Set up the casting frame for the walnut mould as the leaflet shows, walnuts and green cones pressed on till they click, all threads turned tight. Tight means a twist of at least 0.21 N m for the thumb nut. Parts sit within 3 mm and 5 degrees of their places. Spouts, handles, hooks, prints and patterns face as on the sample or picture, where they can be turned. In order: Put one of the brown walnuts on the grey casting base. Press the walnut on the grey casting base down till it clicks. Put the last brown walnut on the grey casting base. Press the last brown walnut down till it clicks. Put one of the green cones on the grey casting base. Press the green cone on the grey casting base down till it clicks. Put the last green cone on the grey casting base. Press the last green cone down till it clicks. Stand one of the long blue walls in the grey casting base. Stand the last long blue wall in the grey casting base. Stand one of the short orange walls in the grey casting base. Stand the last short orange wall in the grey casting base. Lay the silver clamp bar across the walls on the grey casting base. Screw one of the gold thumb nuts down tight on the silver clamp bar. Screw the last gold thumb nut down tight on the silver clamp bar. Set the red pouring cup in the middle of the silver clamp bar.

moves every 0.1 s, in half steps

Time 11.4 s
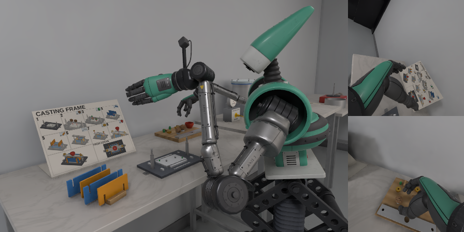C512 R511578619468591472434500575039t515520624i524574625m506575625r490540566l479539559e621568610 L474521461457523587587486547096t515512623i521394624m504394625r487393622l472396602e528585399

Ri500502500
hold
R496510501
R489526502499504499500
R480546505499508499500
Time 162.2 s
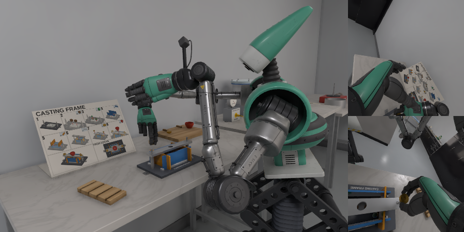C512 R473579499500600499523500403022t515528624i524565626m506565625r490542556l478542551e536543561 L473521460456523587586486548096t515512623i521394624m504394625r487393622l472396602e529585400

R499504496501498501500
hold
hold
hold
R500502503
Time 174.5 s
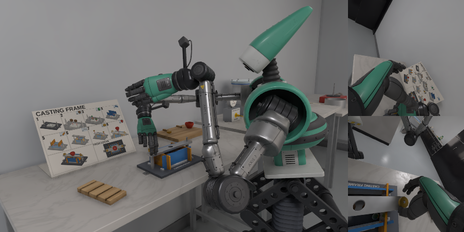C512 R473589498500600500524500403043t515516624i524573625m507574625r490540566l479539559e536546560 L474521461456523587587486548096t515512623i521394624m504394625r487393622l472396602e529585400

R509498498t501505500
R524498494t501505500
R532500487t501506500
R530500476
R515500465t501508499
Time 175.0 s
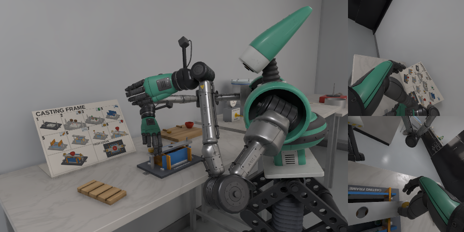C512 R477589496500600500524500403043t516516625i524573625m507574625r490540566l479539559e537547564 L474521461456523587587486548096t515512623i521394624m504394625r487393622l472396602e529585400

R498500462500500500500t500509499e491492473
R480500466
R467498479t496506499
R462500494t494501500e491484449
R463500509t493498500e494482457
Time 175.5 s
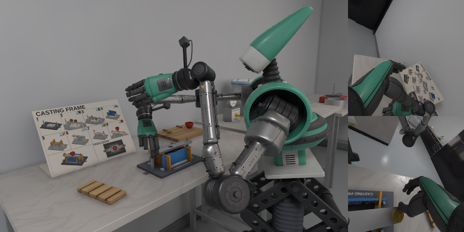C512 R473589490500600500524500403031t518528623i524573625m507574625r490540566l479539559e535545554 L474521460456523587586486548096t515512623i521394624m504394625r487393622l472396602e529585400

R470500524t494495501e498488477
R485502535t496492501e500498503
R501502537t499490501
R520500534t501491501
R531500523t503492501
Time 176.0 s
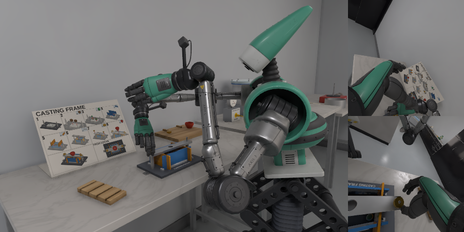C512 R470589496500600500524500403038t508521624i524573625m507574625r490540566l479539559e536543556 L473521460456523587586486548096t515512623i521394624m504394625r487393622l472396602e529585400

R541500509t506495501
R539500492t508499501
R530500476t508503500
R513498467t505504500
R498498464t502506499
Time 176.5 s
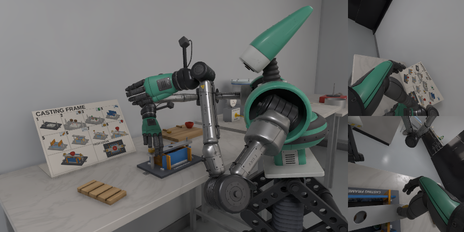C512 R478589494500600500524500403044t518515625i524573625m507574625r490540566l479539559e537545563 L474521461456523587587486548096t515512623i521394624m504394625r487393622l472396602e529585400

R482500471t500505500
R470500479t496506499
R461500492t492505500
R460500509t490501500
R469502525t489496500
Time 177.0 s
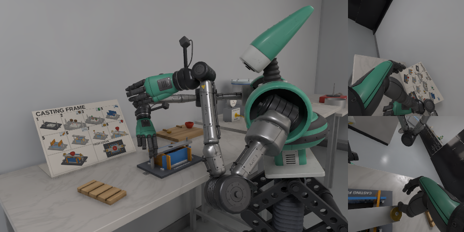C512 R472588490500600500523500403031t519528623i524573625m507574625r490540566l479539559e535544552 L474521460455523587586486548096t515512623i521394624m504394625r487393622l472396602e529585400

R483502537t492492501
R499502541t495490501e503496530
R518500538t499489501
R531500526t502491501
R539500510t506494501
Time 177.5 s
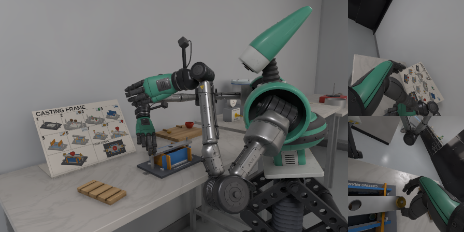C512 R472589497500600500524500403042t507517624i524573625m507574625r490540566l479539559e536544559 L473521461456523587587486548096t515512623i521394624m504394625r487393622l472396602e529585400

R539500492t508498501
R531500477t508502501
R514500468t505505500
R496500466t503508500
R479498471t501507500
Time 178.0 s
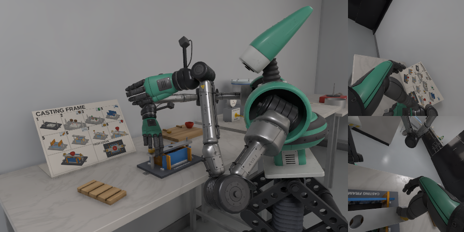C512 R478589493500600500523500403045t520514625i524573625m507574625r490540566l479539559e537545562 L474521461456523587587486548096t515512623i521394624m504394625r487393622l472396602e529585400

R467498479t497508499
R461498492t492506499
R460500509t490501500
R469502525t490497500
R483502537t492494501
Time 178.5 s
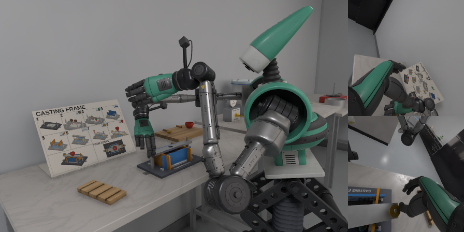C512 R470589491500600500524500403031t516528623i524573625m507574625r490540566l479539559e535544551 L474521460455523587586486548096t515512623i521394624m504394625r487393622l472396602e529585400

R501502540t495491501e504496531
R518500538t499490501
R531500528t503490501
R540500512t507493501
R539500492t509498501
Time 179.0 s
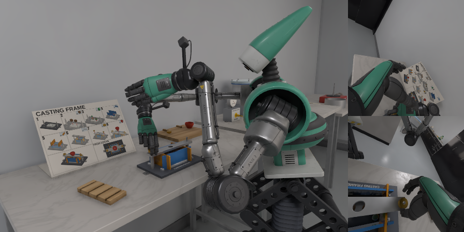C512 R474589498500600500524500403045t508514624i524573625m507574625r490540566l479539559e537544562 L473521461456523587587486548096t515512623i521394624m504394625r487393622l472396602e529585400

R530500476t509503501
R514500468t506506500
R496500466t503507500
R480500472t500506500
R468498480t497506500
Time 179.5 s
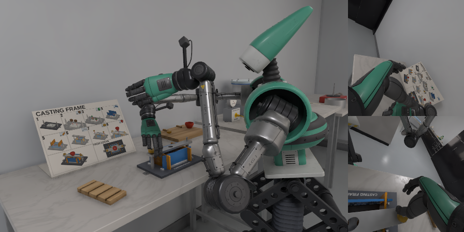C512 R477589491500600500524500403042t523517625i524573625m507574625r490540566l479539559e536544560 L474521461456523587587486548096t515512623i521394624m504394625r487393622l472396602e529585400

R462498494t492505499
R460498509t490501499
R469502525t490497500
R484502536t492493501
R501502540t495490501
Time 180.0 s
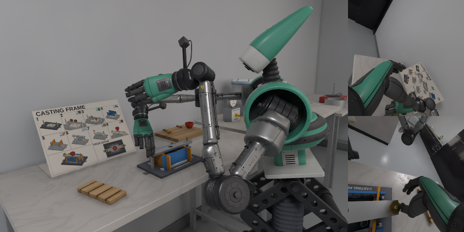C512 R470589493500600500524500403032t512526623i524573625m507574625r490540566l479539559e535544552 L473521460456523587586486548096t515512623i521394624m504394625r487393622l472396602e529585400

R519500536t499491501
R523500528t502488501
R516500521t508486502
Rt514490502
Rt511496501
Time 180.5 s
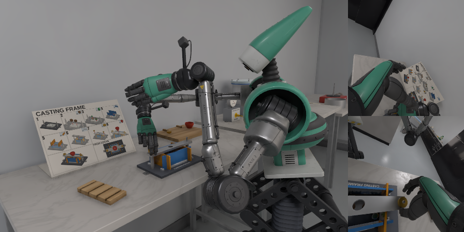C512 R473589498500600500524500403044t512514624i524573625m507574625r490540566l479539559e536545560 L473521461456523587587486548096t515512623i521394624m504394625r487393622l472396602e529585400

Rt505502500
Rt500505500
Rt498506500
R499500499
R499500499t498505500
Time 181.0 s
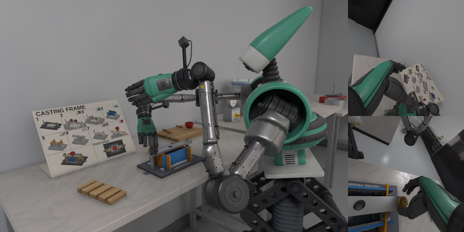C512 R473589498500600500524500403042t516517625i524573625m507574625r490540566l479539559e536545560 L474521461456523587587486548096t515512623i521394624m504394625r487393622l472396602e529585400

hold
Rt498505499
Rt497505499
Rt497506499
R503500497
R516500494t497506499
R527500489t497507499
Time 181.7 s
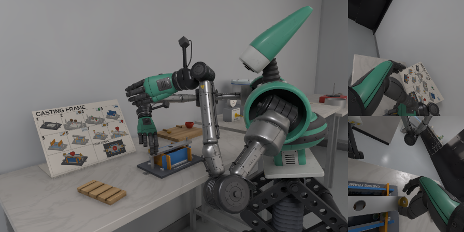C512 R473589498500600500523500403042t514517624i524573625m507574625r490540566l479539559e537545561 L474521461456523587587486548096t515512623i521394624m504394625r487393622l472396602e529585400

R529500479
R523498469t501510499
R510498461t503514499
R498498456t505519499
R484498461t505526498
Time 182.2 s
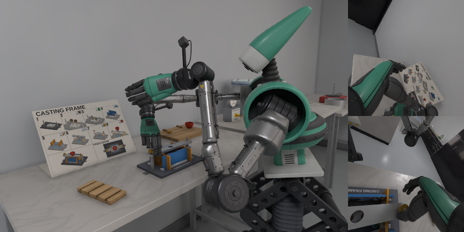C512 R476589494500600501523501403057t514502624i524573625m507574625r490540566l479539559e537546561 L473521462456523587587486548096t515512623i521394624m504394625r487393622l472396602e529585400

R473498467t503532498
R470498479t498538496
R471498491t493541495
R479498503t492543494
R491498511t490543492e501492504
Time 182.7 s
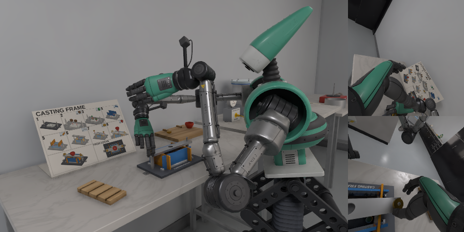C512 R470589495500600500522500403049t524509625i524573625m507574625r490540566l479539559e535545552 L474521461456523587587486548096t515512623i521394624m504394625r487393622l472396602e529585400

R509498513t489541491
R529496514
R542496511t501510496
R544498504t503498501
R534500490t503488505
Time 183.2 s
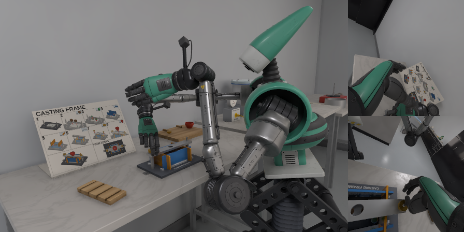C512 R475589497500600500524500403010t512549616i524573625m507574625r490540566l479539559e537545562 L474521460456523587586486548096t515512623i521394624m504394625r487393622l472396602e529585399

R521500476t503479507
R505500466t502477506
R489500467t502481504
R476500476t501487502
R465500488t499491501
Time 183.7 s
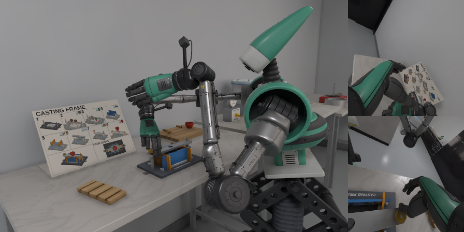C512 R476589490500600500524500403034t518525624i524573625m507574625r490540566l479539559e536545558 L474521460456523587586486548096t515512623i521394624m504394625r487393622l472396602e529585400

R463500504t497491501
R465500518t495490501
R477502531t495489501
R492502539t497489501
R512500540t500491501e505498547
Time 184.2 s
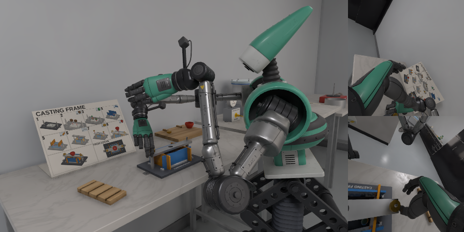C512 R469589494500600500524500403041t512518624i524573625m507574625r490540566l479539559e535545552 L473521460456523587586486548096t515512623i521394624m504394625r487393622l472396602e529585400

R524500532t502495500
R522498518t503501500
R510500505t502505500
Rt502506500
Rt501505500
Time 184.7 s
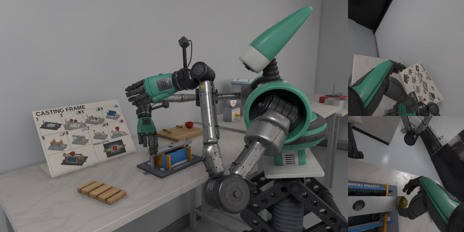C512 R473589498500600500524500403043t514515625i524573625m507574625r490540566l479539559e536545560 L474521461456523587587486548096t515512623i521394624m504394625r487393622l472396602e529585400

Rt501505499
R501498504t500501499i500496500m500495500
R501500513t500501500
R498500515i500496500m500495500
R498502510i500496500m500495500
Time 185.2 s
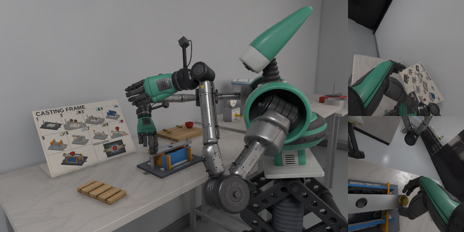C512 R472589500500600500524500403038t515517624i524570625m507569625r490540566l479539559e537545561 L474521461456523587587486548096t515512623i521394624m504394625r487393622l472396602e529585400

Ri500496500m500495500
Ri500496500m500495500
Ri500496500m500495500
Ri500496500m500495500
Ri500496501m499500500
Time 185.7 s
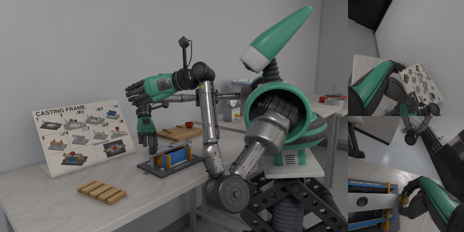C512 R472589500500600500524500403031t515517625i524563625m507563626r490540566l479539559e537545561 L474521460456523587587486548096t515512623i521394624m504394625r487393622l472396602e529585400

Ri500496500m500501499
R500500503i500495500
Rt500507499i499497499m500496499
Rt501517497i498493497m499492497r500500498l500500499
Rt502527493i497488495m499487495r500500497l500500497
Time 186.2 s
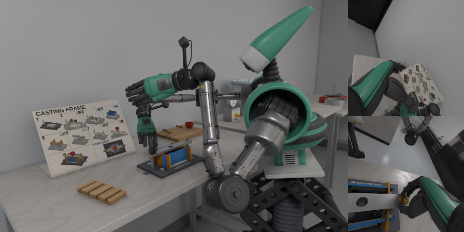C512 R472589500500600500524500403023t515524624i524561625m506562625r490540565l479539559e537545561 L474521460456523587587486548096t515512623i521394624m504394625r487393622l472396602e529585400

Rt503529490i497484494m499485493
Rt502517496i499491497m500491497r500500499l501500499
Rt500501500i500499500m500499500r500500502l500500502
R499496501t500497500i500501500m500501500l500500502
Rt500497500i500502500m500502500
R501496501t500497500i500502500m500502500
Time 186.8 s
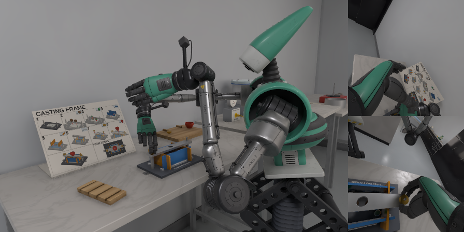C512 R472589500500600500524500403026t515523624i524563626m506564625r490540565l479539559e537545561 L474521460456523587587486548096t515512623i521394624m504394625r487393622l472396602e529585400

R501498501t500496501i500502500m500502500
Rt500495501i499508500m500508500
Rt500498500i500508499m500508499l500500501
Rt500501500i500507500m500506500r500500501
Ri500503500
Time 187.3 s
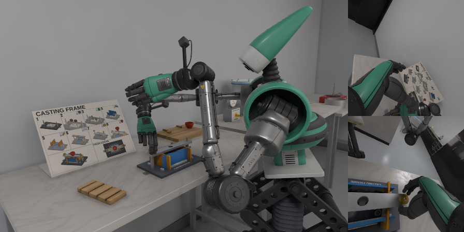C512 R472589501500600500524500403038t515519624i524572625m506573625r490540565l478539559e537545561 L474521461456523587587486548096t515512623i521394624m504394625r487393622l472396602e529585400

R501500501t500506500i500496500m500496500
R501502501t500506500
Ri500495500m500495500
R500500500t500504500i500495500m500496500
R500498500t500504500i500495500m500496500
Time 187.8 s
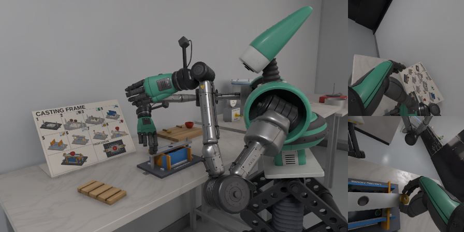C512 R472589501500600500524500403027t515525624i524567625m506568625r490540566l478539560e537545561 L474521461456523587587486548096t515512623i521394624m504394625r487393622l472396602e529585400

Rt500499500i500495500m500495500
R500500500i500495500m500495500
Rt500510498i499496499m500497499r500500499l501500499
Rt502523493i498492497m500493496r500500497l501500497
Rt503533488i498487495m500488494
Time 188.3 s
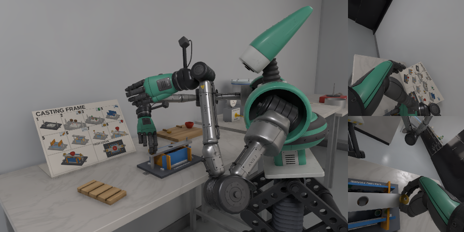C512 R472589501500600500524500403022t515527624i524564625m506565625r490540565l479539559e537545561 L474521460456523587587486548096t515512623i521394624m504394625r487393622l472396602e529585400

Ri498486495r500500497
Ri498485495m499486494r500500497l501500498
Rl501500498
R501498499t501523492i498488496m499488495r500500497l500500498
R501498499r500500497l500500498
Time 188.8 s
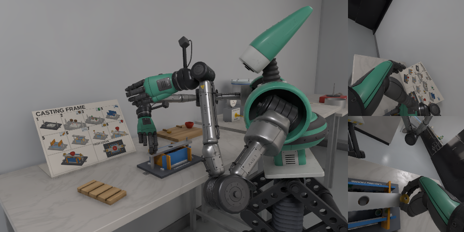C512 R472589501500600500524500403020t516529624i524563625m505565625r490540560l479539555e537545561 L474521461456523587587486548096t515512623i521394624m504394625r487393622l472396602e529585400

R501498499l500500498
Rt501521494i498490497m500490497r500501497l500501498
Rl500501498
Rm500490496
hold
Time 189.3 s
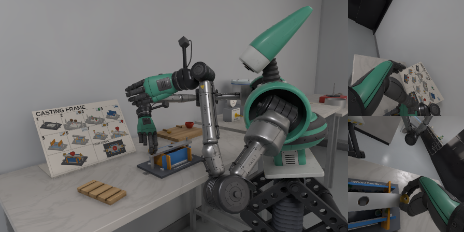C512 R472589501500600500524500403021t516528624i524563625m505565625r491541557l479540552e537545562 L474521461456523587587486548096t515512623i521394624m504394625r487393622l472396602e529585400

R501500499500510500500t501521493r499501499l500501499
R501500499500522500500
R501500499500540500500
R500500500500558500500r500502499e521492562
R500500500500568500500
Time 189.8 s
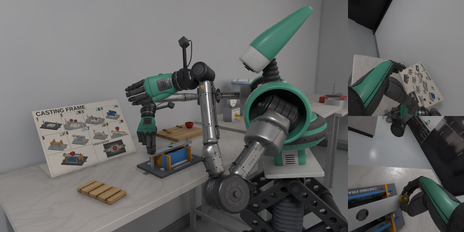C512 R473589501500600500492500400020t514528624i524562625m506565625r490542556l478541551e539545570 L474521461456523587587486548096t515512623i521394624m504394625r487393622l472396602e529585400

R500500500501570501500
R500500500501570501500t503521493
R499502501499570501500e522458537
R500502503499572501500t504523492m500489495
R500500503500572500500
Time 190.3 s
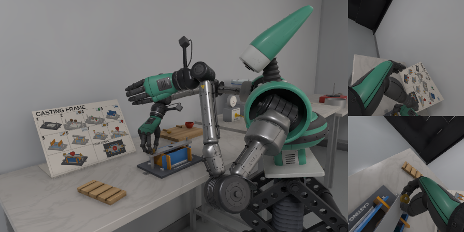C512 R473589500499600500437499423020t513529624i524563625m506566625r490543556l478541551e545536581 L474521460456523587587486548096t515512623i521394624m504394625r487393622l472396602e529585400

R498502504500572500500t505525491i498488496m500487495
R497500506500572500500t506526490i498487495m499484493
R497500506501572501500t507528489i497486495m499483493
R500500503500484500500i497487495
R500500503t508527489
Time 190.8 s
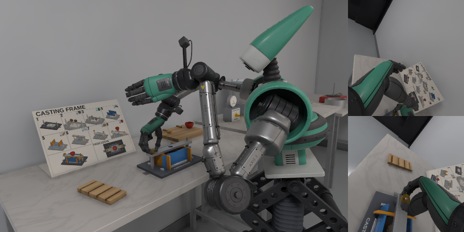C512 R473589500500600500417499444019t514530624i524562625m506566625r490543556l478541551e546528580 L474521460456523587587486548096t515512623i521394624m504394625r487393622l472396602e529585400

hold
hold
hold
R500500503501512499500
R500500503500524500500
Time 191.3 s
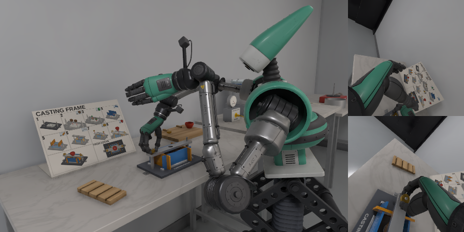C512 R473589500500600499418499443019t516531623i524563625m506566625r490543556l478541551e546531581 L474521460456523587587486548096t515512623i521394624m504394625r487393622l472396602e529585400

R500500503500538500500
R500500503500546500500
R498500504501552499500
R497498506503550500500e493474474
R500500503500490500500t508526490m499481492
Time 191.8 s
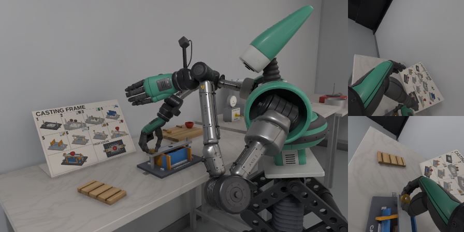C512 R473589499499600499403499474018t511531623i524561624m506567625r490543556l478541551e545526577 L474521460456523587586486548096t515512623i521394624m504394625r487393622l472396602e529585400

hold
R501500504
hold
hold
R501500501500512500500
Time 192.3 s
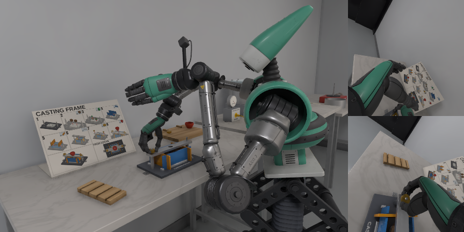C512 R473589500499600498408499461019t514530623i524561625m506566625r490543556l478541551e545527579 L473521460456523587587486548096t515512623i521394624m504394625r487393622l472396602e530585400

R500500503500526500500
R500500503500538500500
R500498503500546500500t508527490
R501498504500552500500
R501500501500498500500t511527490i498489496m499480491
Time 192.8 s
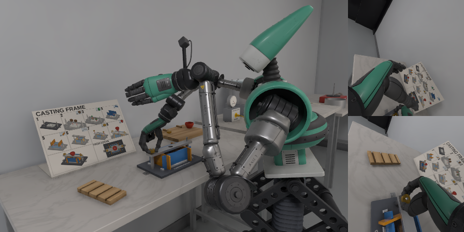C512 R473589499499600498400499493018t511531623i524560624m507568626r490543556l478541551e544525574 L473521460456523587586486548096t515512623i521394624m504394625r487393622l472396602e530585400

hold
hold
hold
hold
R501498501500514500500
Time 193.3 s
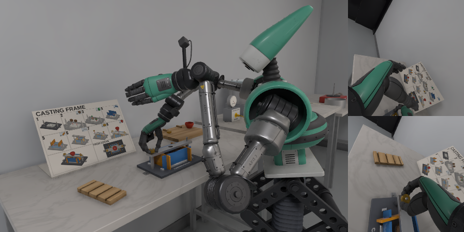C512 R473589499499600498402499481018t514531624i524561625m508567625r490543556l478541551e544526576 L473521460456523587587486548096t515512623i521394624m504394625r487393622l472396602e530585400

R501498501500524500500e495486483
R501498501500530500500
R501498501500530500500t510527489
R501498501500522500500
Rt513527489m497478490
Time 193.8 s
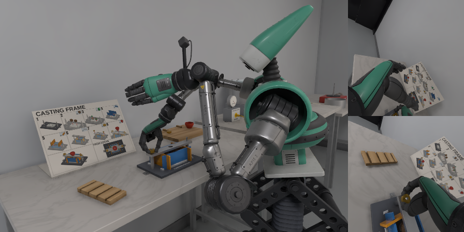C512 R473589499499600498400499500018t512531623i524560624m508568625r490543556l478541551e543524572 L473521460456523587586486548096t515512623i521394624m504394625r487393622l472396602e530585400

hold
hold
hold
R501498501t507514496i499495498m498489496
R500496500t499500500i500499500m500499500
Rt500499500i500501500m500501500
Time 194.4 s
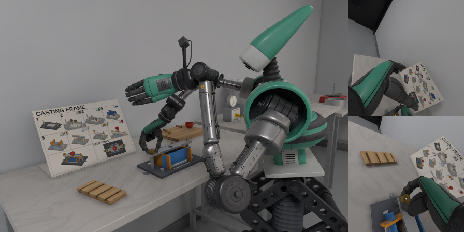C512 R473589499499600498400499501021t512529624i524561625m507569626r490543556l478541551e543524572 L473521460456523587587486548096t515512623i521394624m504394625r487393622l472396602e530585400

R500494500t500499500i500502500m501501500
Rt501499500i500503500m500502500
R500496500500500500500t501498500i500503500m500502500
Rt502491500i500511500m500507499r500498504l500500502
R500500500m499506499l500499503
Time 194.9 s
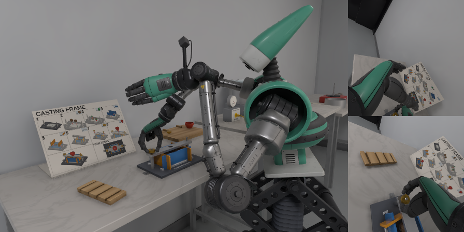C512 R473588499499600498400499501033t513523624i525568625m508574625r490542558l478541552e543524572 L474521461456523587587486548096t515512623i521394624m504394625r487393622l472396602e530585400

Rt502494500i499508500m499503499r500498507l501498506
Rm499498500r500500504
R500496500t501499500i499502500m500499500r500500504l500500503
R500480500i500501501r500500502l500500502
R501464504r500500502l500500502
